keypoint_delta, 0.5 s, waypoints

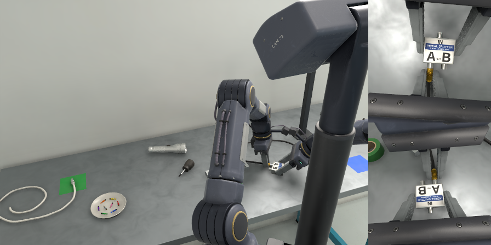R 327 782 960, -59 76 25, 39 0 92, 54. L 280 785 994, 16 98 -7, -40 0 -91, 12. Camera 802, -3 50 86, 100 6 0

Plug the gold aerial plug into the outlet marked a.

R501500500488501472512501529 L498501500488500476512500528
